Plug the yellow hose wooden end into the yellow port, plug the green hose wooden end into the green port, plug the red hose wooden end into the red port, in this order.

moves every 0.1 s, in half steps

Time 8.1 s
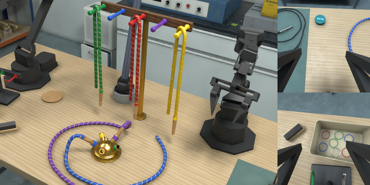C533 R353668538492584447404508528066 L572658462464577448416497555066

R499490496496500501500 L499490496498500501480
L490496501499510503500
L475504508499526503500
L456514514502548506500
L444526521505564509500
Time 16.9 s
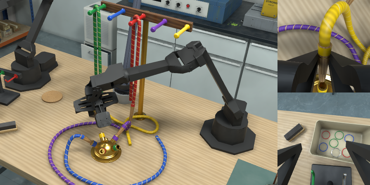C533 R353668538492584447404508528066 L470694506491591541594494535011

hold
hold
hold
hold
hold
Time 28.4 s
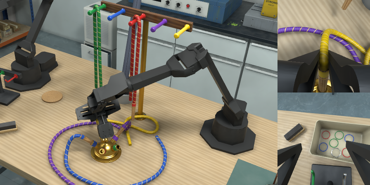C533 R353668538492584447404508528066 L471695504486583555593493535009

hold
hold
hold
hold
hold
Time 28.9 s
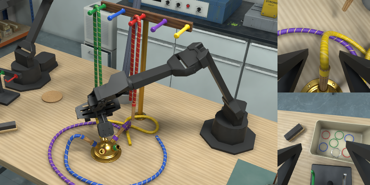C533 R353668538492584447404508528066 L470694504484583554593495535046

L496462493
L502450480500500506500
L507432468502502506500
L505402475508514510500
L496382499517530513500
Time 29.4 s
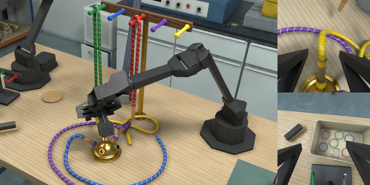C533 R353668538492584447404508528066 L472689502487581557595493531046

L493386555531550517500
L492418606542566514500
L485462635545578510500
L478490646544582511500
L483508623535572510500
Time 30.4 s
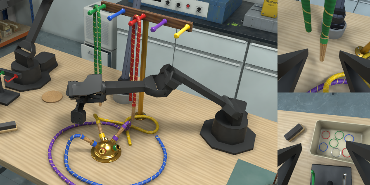C533 R353668538492584447404508528066 L470684529527557578595499468046

L497482505504502507500
L501492516510508505500
L504502530516514503500
L509508546520516502500
L512506555518514503500
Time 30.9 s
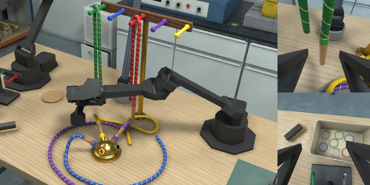C533 R353668538492584447404508528066 L470686531531552580593500464046

L513496553512510505500
L512492542504506505500
hold
L502468514499502511500
L500460506
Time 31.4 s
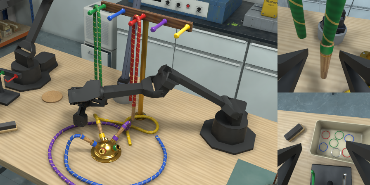C533 R353668538492584447404508528066 L472691538535548580592500460046

hold
L499460503501500510460
L497460503501500510460
L497458503501500510460
L497458503501500510463
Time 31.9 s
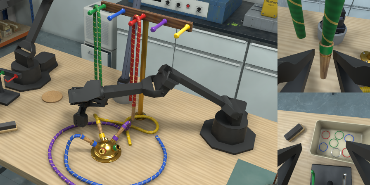C533 R353668538492584447404508528066 L473691538535548580592500460028

hold
hold
hold
hold
L498456501500502513500
L496446489501508523500
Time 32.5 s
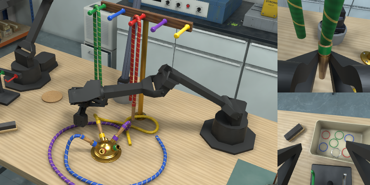C533 R353668538492584447404508528066 L473691538535548580592501460012

L500432473501516535500
L506418454501530554500
L515408436500540570500
L530404423496548577500
L545408414493554576500
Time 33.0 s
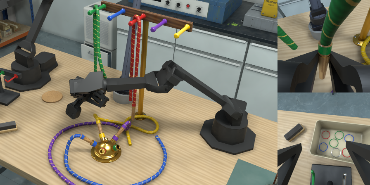C533 R353668538492584447404508528066 L476683529535559572573531439012

L564414406489560569500
L580420396484562562500
L592430384481562552500
L602442374476560543500
L605460363473556532500
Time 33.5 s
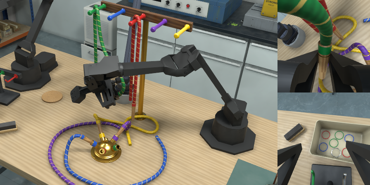C533 R353668538492584447404508528066 L491675509538578550525543414012

L602478355470552524500
L586500350471548520500
L570524347470546518500
L547554348475550514500
L527574359478552511500
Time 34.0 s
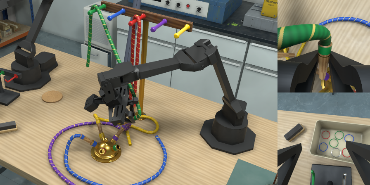C533 R353668538492584447404508528066 L505680483541588525491531405012

L508574390484546509500
L497568427489534506500
L494544462493520504500
hold
hold
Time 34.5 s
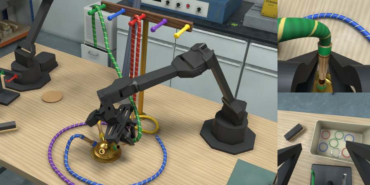C533 R353668538492584447404508528066 L505692469542590509469524408011

hold
L499494496
hold
hold
hold
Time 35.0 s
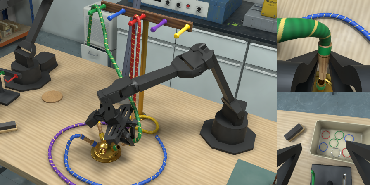C533 R353668538492584447404508528066 L505693469542590509469524408011

hold
hold
hold
hold
hold
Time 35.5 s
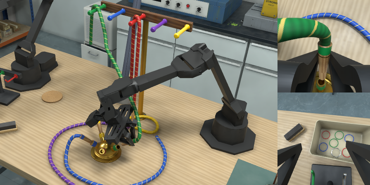C533 R353668538492584447404508528066 L505693469542590509469524408011

hold
hold
hold
hold
hold
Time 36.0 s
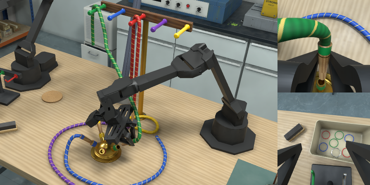C533 R353668538492584447404508528066 L505693469542590509469524408011

hold
hold
hold
hold
hold
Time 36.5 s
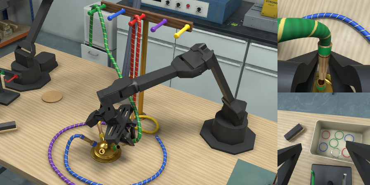C533 R353668538492584447404508528066 L505693469542590509469524408011

hold
hold
hold
hold
hold
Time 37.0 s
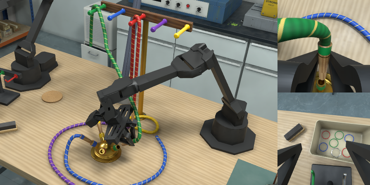C533 R353668538492584447404508528066 L505693469542590509469524408011

hold
hold
hold
hold
hold
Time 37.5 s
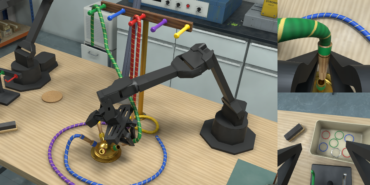C533 R353668538492584447404508528066 L505693469542590509469524408011

hold
hold
hold
hold
hold
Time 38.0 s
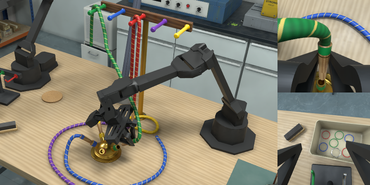C533 R353668538492584447404508528066 L505693469542590509469524408011

hold
hold
hold
hold
hold
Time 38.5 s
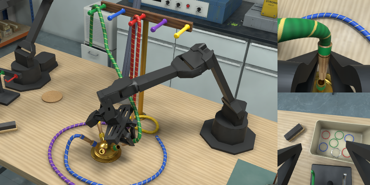C533 R353668538492584447404508528066 L505693469542590509469524408011

hold
hold
hold
hold
hold
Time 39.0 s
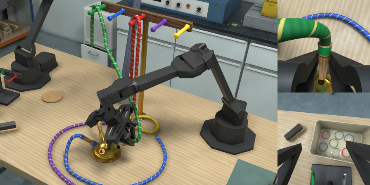C533 R353668538492584447404508528066 L505693469542590509469524408011

hold
hold
hold
L482500504499502504500
L470508510
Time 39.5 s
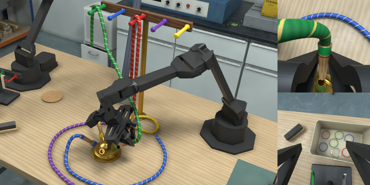C533 R353668538492584447404508528066 L505693469542590509469524408011

L463512514
L465508516
L475502512
L483496506498500507500
hold
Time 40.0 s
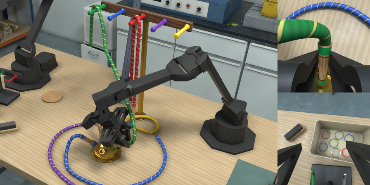C533 R353668538492584447404508528066 L502697471542590509468524408011

L489488499
hold
hold
L502482499499502503500
L510480499497504503500
